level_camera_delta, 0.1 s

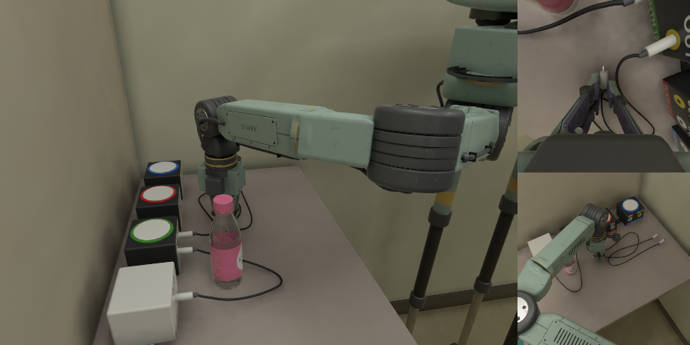R -77 431 631, 0 100 0, -96 0 29, 11. Base. Camera 464, 0 43 90, 100 1 0

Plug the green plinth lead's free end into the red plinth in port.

R493477514500517500489 B500500500
